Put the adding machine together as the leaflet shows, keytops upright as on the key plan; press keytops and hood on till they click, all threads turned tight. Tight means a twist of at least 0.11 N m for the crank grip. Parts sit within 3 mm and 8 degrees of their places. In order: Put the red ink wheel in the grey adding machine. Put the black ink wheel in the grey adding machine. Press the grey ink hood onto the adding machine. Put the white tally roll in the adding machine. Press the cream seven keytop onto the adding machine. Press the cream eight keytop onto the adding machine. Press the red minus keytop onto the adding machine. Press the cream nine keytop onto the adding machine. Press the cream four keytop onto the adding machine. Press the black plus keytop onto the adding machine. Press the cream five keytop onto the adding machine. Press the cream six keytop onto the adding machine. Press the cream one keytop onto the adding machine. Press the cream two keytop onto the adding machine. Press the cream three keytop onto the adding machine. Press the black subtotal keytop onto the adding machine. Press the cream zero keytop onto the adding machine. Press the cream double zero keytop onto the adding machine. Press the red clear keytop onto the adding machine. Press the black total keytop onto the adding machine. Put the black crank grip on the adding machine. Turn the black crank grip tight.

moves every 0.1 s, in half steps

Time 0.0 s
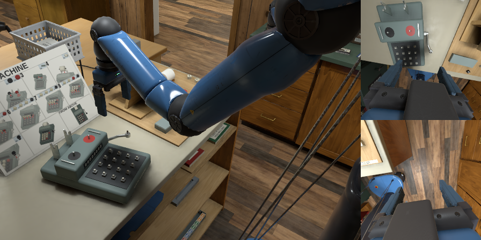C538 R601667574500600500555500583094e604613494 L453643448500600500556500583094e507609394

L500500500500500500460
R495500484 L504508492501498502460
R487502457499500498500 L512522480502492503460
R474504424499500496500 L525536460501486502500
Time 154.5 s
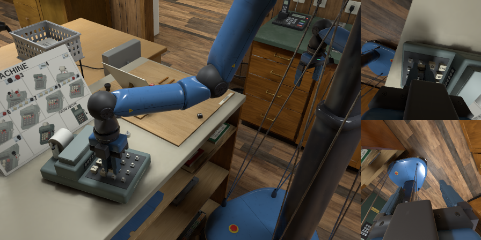C538 R637676544500600500588500547094e675614473 L453678414500600500406500533018e525620450

L500514500
L500508500
hold
hold
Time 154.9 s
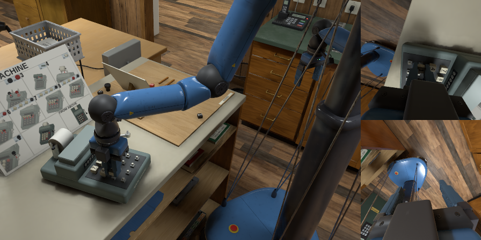C538 R637676544500600500588500547094e675614474 L453680414500600500406500533018e525620450

L500506500
L500512502
L503518504
L502520502
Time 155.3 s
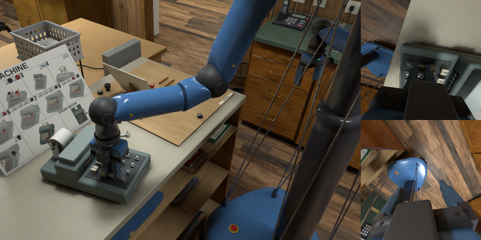C538 R637676544500600500588500547094e675614474 L453683414500600500406500533018e525621450

L502524502
L500524502
L502526502
L500528502
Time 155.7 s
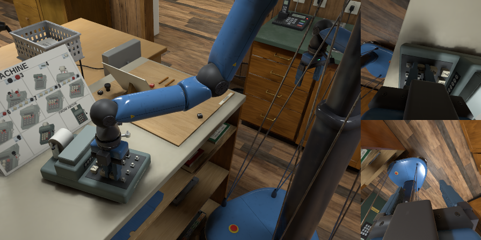C538 R638677544500600500588500547094e675614474 L453684414499600499406499533018e525620449

L500518502
L500506502
L500500502
L500498500
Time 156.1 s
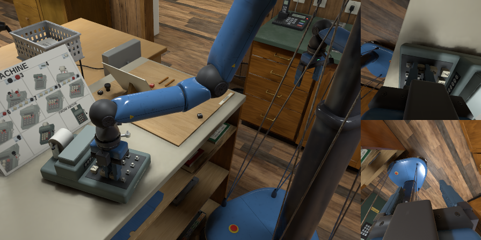C538 R637676544500600500588500547094e675614474 L453684414500600500406500533018e525621450

L500496500
hold
hold
hold
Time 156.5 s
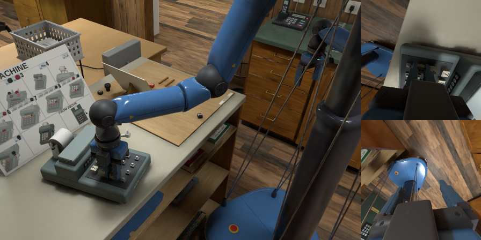C538 R637676544500600500588500547094e675614474 L453684414500600500406500533018e525621450

L500498500500500500510
L500500500500500500504
hold
hold
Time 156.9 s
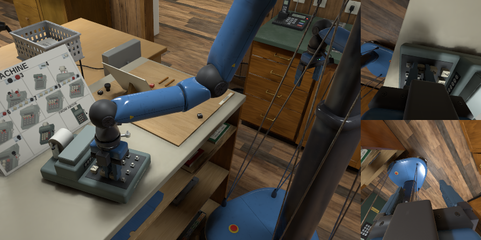C538 R637676544500600500588500547094e675614474 L453684414500600500406500533018e525620449

hold
hold
hold
hold
hold
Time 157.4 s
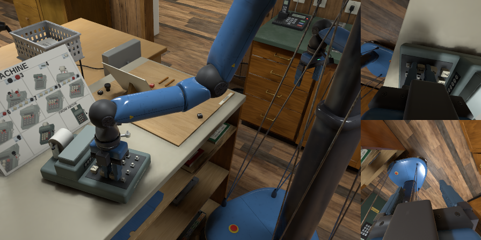C538 R637676544500600500588500547094e675614474 L453684414500600500406500533022e525620449

L500486502
L503472504500500500512
L511462517500502500500
L522460537500506500500
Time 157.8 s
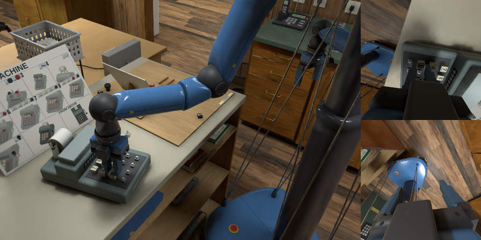C538 R637676544500600500588500547094e675614474 L454679416500600500406500534022e527621451

L539472569500512500500
L556486596500516498500
L566498607500520498500
L566506609502522500500
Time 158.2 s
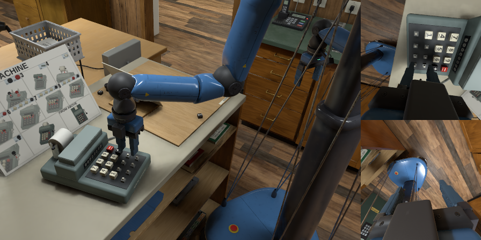C538 R637676544500600500588500547094e675614474 L465675435500600499410500544034e540626460

L566508611502522500500
L564508611502522500500
L562506612502522500500
L560504612502522498500
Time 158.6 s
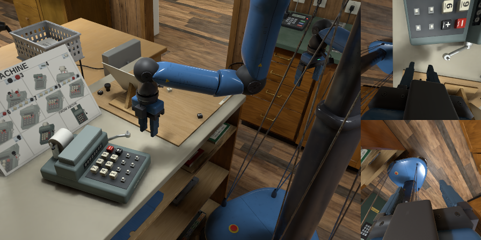C538 R637676544500600500588500547094e675614474 L479676459500600500419500559034e558627465

L557504615502520498500
L551506617502520500500
L545506618502520500500
L541508621502520500500
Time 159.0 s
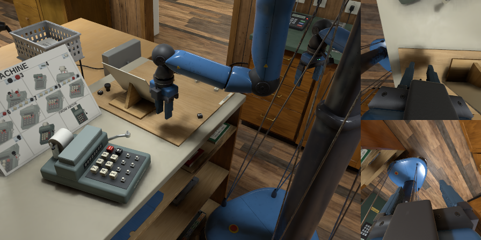C538 R637676544500600500588500547094e675614474 L490677485500600499429500570034e566627462

L532510625502520500500
L522512626504520499500
L514516625504518499500
L506518627502516500500
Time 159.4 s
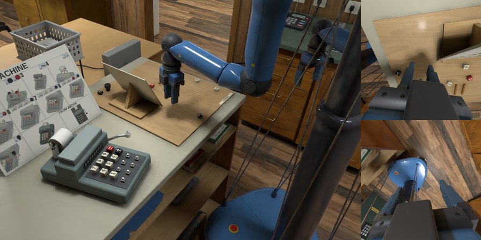C538 R637676544500600500588500547094e675614473 L495679512500600500440500580034e558627464

L500522628502514500500
L494524627502514500500
L491526621500514500500
L489526611500510500500
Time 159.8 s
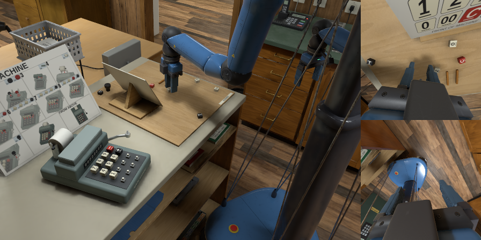C538 R637676544500600500588500547094e675614473 L494685539500600499449501586034e545626479

L491524584502506500500
L493518556
L494512527502502500500
L497508509
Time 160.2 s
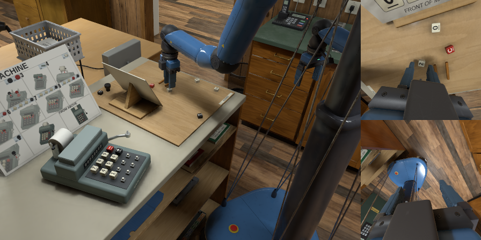C538 R637676544500600500588500547094e675614474 L492689553500600499452501588034e539623489

hold
hold
hold
L500514500
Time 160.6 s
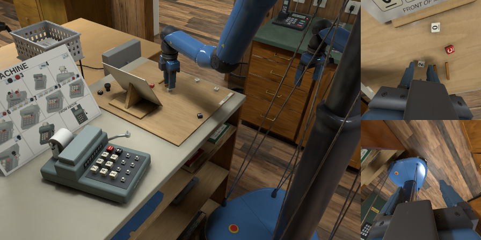C538 R637676544500600500588500547094e675614473 L492690553500600500452500588034e539623489

L498526500
L498528500
L500524500
L500516500
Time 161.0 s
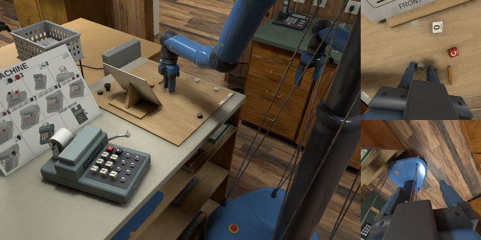C538 R637676544500600500588500547094e675614474 L492696553500600500452500588034e539622490

L500508502
hold
hold
L500500500500500500466
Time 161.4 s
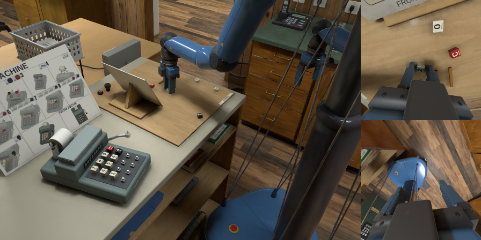C538 R637676544500600500588500547094e675614474 L492697553500600500452500588034e538622490

hold
hold
hold
hold
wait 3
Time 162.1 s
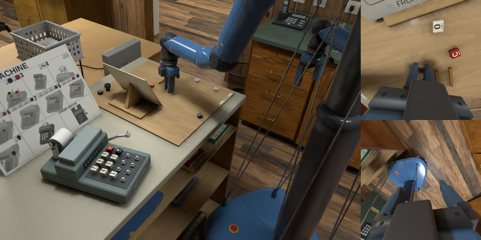C538 R637676544500600500588500547094e675614474 L492697553500600500452500588018e538622490

L500486498
L499470496
L501458484500506500500
L504452463500516500500
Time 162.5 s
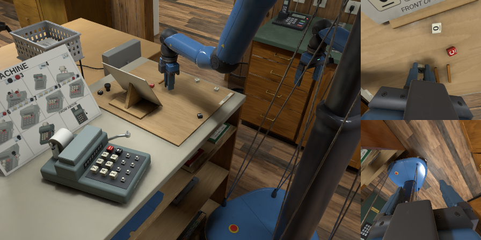C538 R637676544500600500588500547094e675614474 L492691551500600500453500589018e540623488

L507460428500534502500
L506470400498552502500
L506478386498560502500
L504484384498562502500
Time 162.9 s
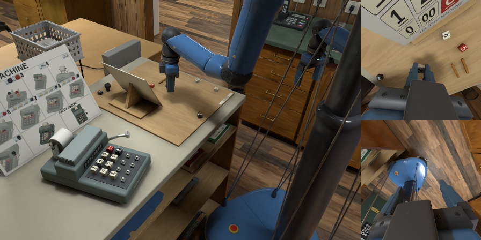C538 R637676544500600500588500547094e675614474 L493683532498600501486499599018e549627473

L500486385496564503500
L494488386496566503500
L490488384496564501500
L483488383496564501500
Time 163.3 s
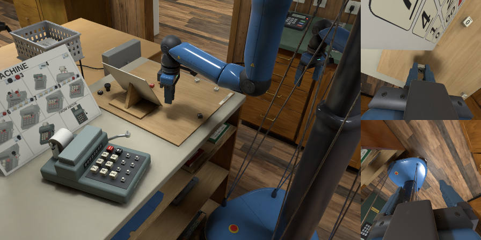C538 R637676544500600500588500547094e675614473 L492680507498600501534500594018e561627462

L478488384496564503500
L472490385496562503500
L466490386496560501500
L460492387496560499500
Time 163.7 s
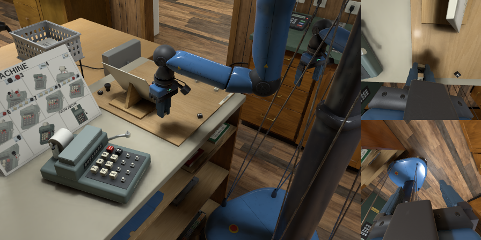C538 R637676544500600500588500547094e675614473 L487678481497600501573501568018e566627463

L452494390496560501500
L448494391496558501500
L444494391496558499500
L442496392496558499500
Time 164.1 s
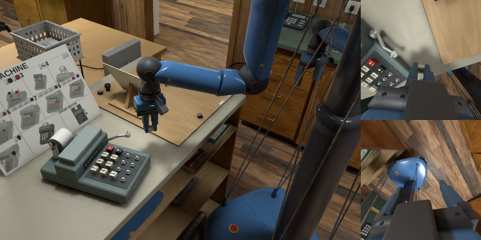C538 R637676544500600500588500547094e675614473 L476676458498600501596501530018e556627465

L440496392496558499500
L441496394498558498500
L441498398498556498500
L442500404498550500500
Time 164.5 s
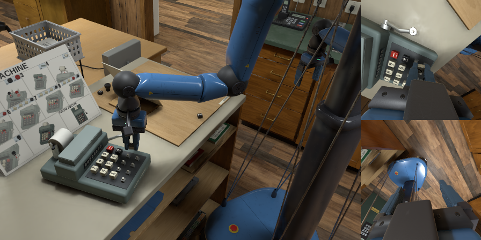C538 R637676544500600500588500547094e675614473 L464676435500600501599500487018e539626459

L451506421498538500500
L467512443498524500500
L483516470498512500500
L495516493
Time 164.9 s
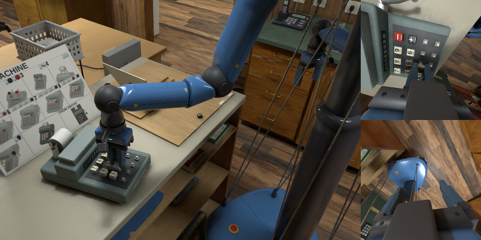C538 R637676544500600500588500547094e675614473 L456678422500600500595500468018e529623453

L500514500
L500508500
hold
hold
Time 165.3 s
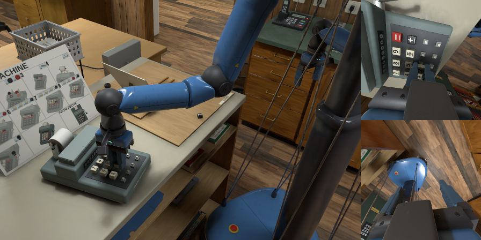C538 R637676544500600500588500547094e675614474 L456680422500600500594500467018e530623453

hold
L500504500
L500510500500502500500
L502516500
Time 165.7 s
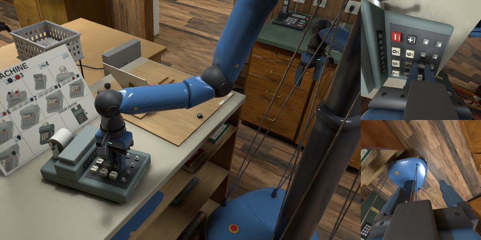C538 R637676544500600500588500547094e675614474 L456682422500600500594500467018e529622453

L502520500
L502522502
L500522500
L500524500
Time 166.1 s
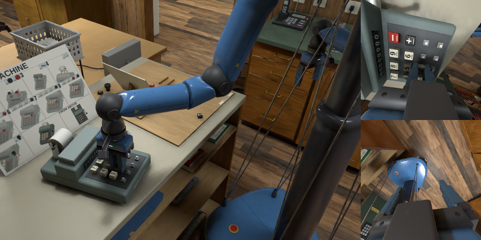C538 R637676544500600500588500547094e675614473 L456684422500600500594500466018e529622453

hold
L500514500
L500504500
L500498500
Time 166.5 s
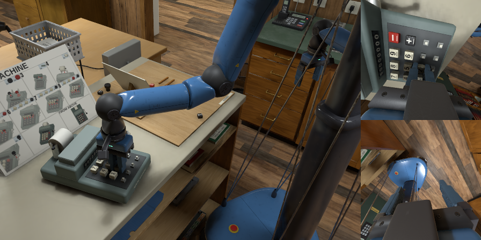C538 R637676544500600500588500547094e675614474 L456684422500600500594500466018e529622453

L500494500
hold
hold
L500498500500500500510
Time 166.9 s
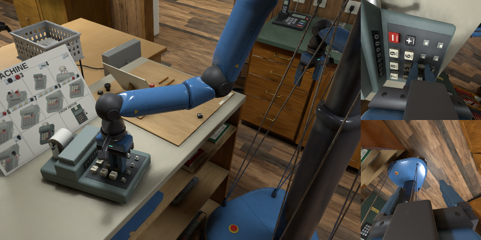C538 R637676544500600500588500547094e675614473 L456684422500600500594500466018e530623453

L500500500500500500504
hold
hold
L496502501
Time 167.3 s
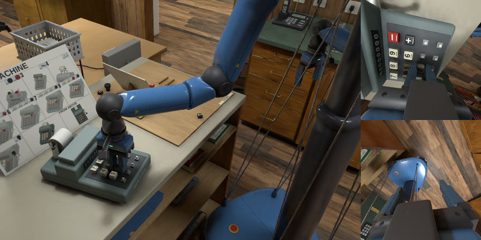C538 R637676544500600500588500547094e675614473 L456684422500600500594500467022e529622453

hold
hold
hold
hold
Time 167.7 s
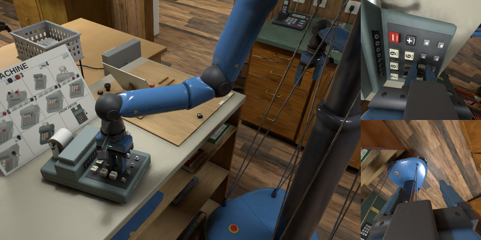C538 R637676544500600500588500547094e675614473 L456684422500600500594500466022e529622453

L500486500
L503472504500500500512
L511462518
L524460539
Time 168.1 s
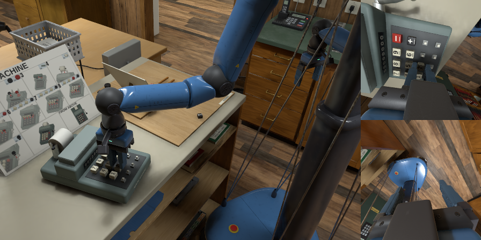C538 R637676544500600500588500547094e675614474 L457679423500600500594500466022e531623454

L541472568498502500500
L555488594
L561500606498504498500
L562508608496504499500
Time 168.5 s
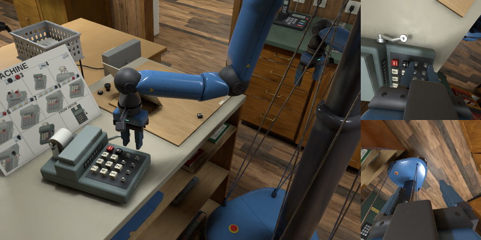C538 R637676544500600500588500547094e675614474 L467675442500600498594500465034e545627462

L564512609
L564512609498502500500
L562512608498504500500
L564512607498504498500
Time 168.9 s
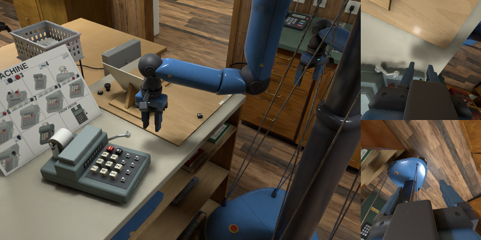C538 R637676544500600500588500547094e675614474 L481677466499600495593499463034e561627465

L566510607498504498500
L566510607500504500500
L566512607500504500500
L568512607500504500500
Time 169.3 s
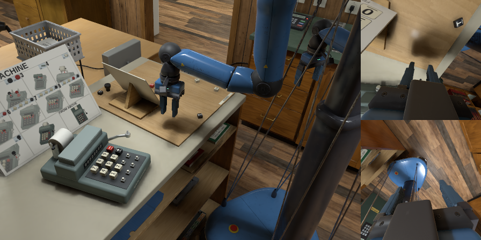C538 R637676544500600500588500547094e675614474 L495680490499600492592498460034e567627460

L569510604500502502500
L573510602500502502500
L575510602498504500500
L577510601498504500500
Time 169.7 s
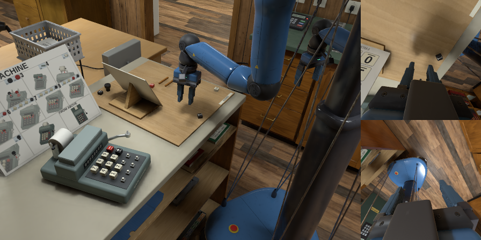C538 R637676544500600500588500547094e675614474 L510682512497599490591499458034e564627457

L578512599500504500500
L578512599500504500500
L580512599500504502500
L582512596498502502500
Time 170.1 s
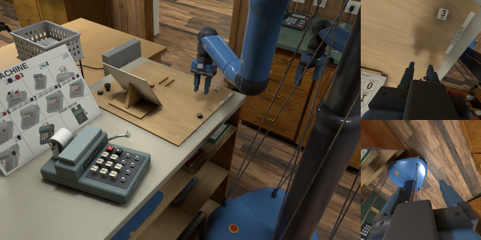C538 R637676544500600500588500547094e675614474 L527684534494599489589500455034e557627465

L578514593498502500500
L570516586500502500500
L555516566500502500500
L537514545
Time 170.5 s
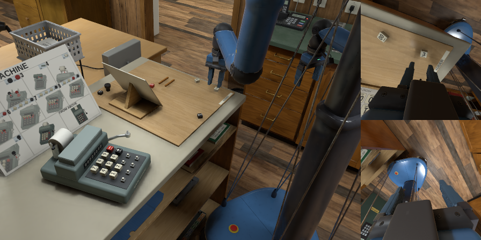C538 R637676544500600500588500547094e675614474 L541687551493599487589500454034e555626480

L518510523
L505508507
hold
hold
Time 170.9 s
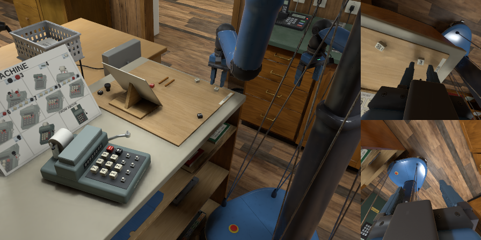C538 R637676544500600500588500547094e675614474 L544689555493599487588500453034e555626483

hold
hold
L498512500
L498526500500502500500
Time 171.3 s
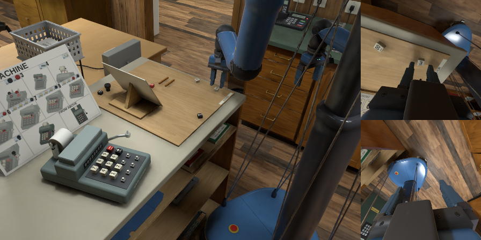C538 R637676544500600500588500547094e675614473 L544691555493599487588500453034e555626483

L498528502
L500524500
L500516500
L500508500
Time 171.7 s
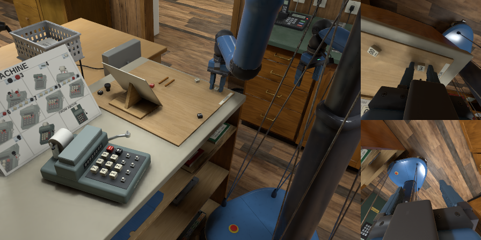C538 R637676544500600500588500547094e675614474 L544696555493599487588500453034e555626484

L500504500
hold
hold
L500498500500500500466
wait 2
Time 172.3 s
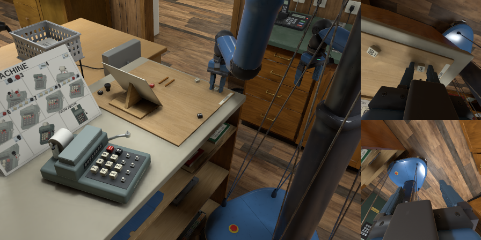C538 R637676544500600500588500547094e675614474 L544696555493599487588500453034e555626484

hold
hold
hold
hold
hold
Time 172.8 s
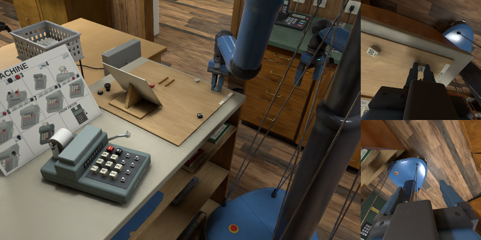C538 R637676544500600500588500547094e675614474 L544696555493599487588500453018e555626484

L500486500
L500470498500498500500
L492458485502494500500
L479450469502488500500
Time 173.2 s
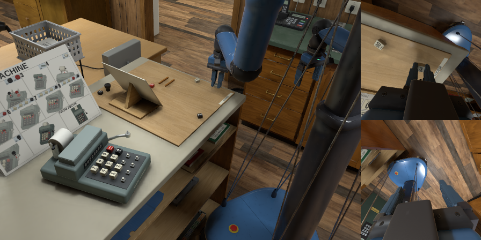C538 R637676544500600500588500547094e675614473 L543689553494599488590500455018e555626481

L456458438502476500500
L435472411502464500500
L425484396502460500500
L423490395500458500500
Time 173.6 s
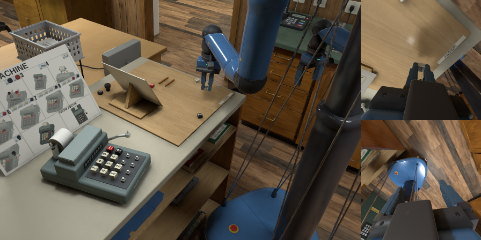C538 R637676544500600500588500547094e675614473 L529683534498599490598500480018e556627466

L425492395500458500500
L423492397500458502500
L423490397500456502500
L423490395500456500500
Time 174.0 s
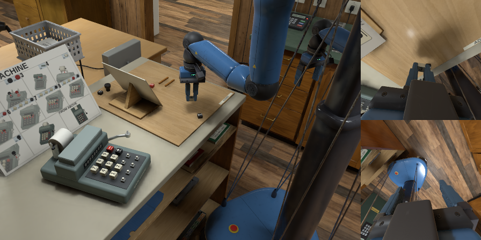C538 R637676544500600500588500547094e675614473 L512681511502600491599499513018e563627457

L423492395498458500500
L423492395498458500500
L425492395498458500500
L424490393498458500500
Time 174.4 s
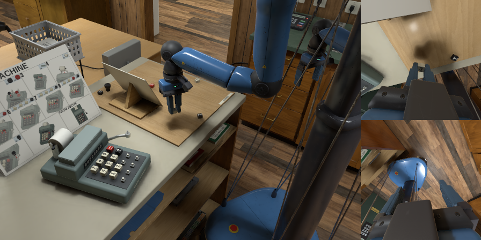C538 R637676544500600500588500547094e675614473 L496679487506600492590498544018e567627460

L426490392496458501500
L428492392496458499500
L428492390498456498500
L428490390498458498500
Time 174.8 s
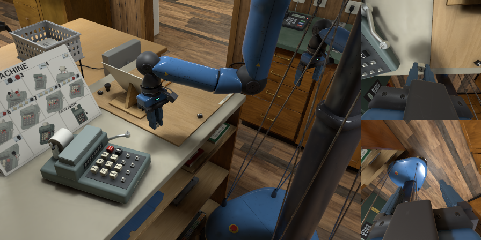C538 R637676544500600500588500547094e675614473 L481677463509599494571498570018e557627465

L428490390496458499500
L430492390496458499500
L432494391496458499500
L435496397496460501500
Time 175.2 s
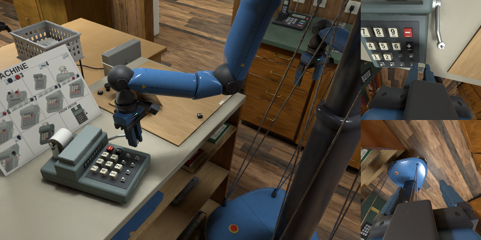C538 R637676544500600500588500547094e675614473 L466675440512599496546498589018e538626461

L448502417496468501500
L463510443496478501500
L481516471
L494518491
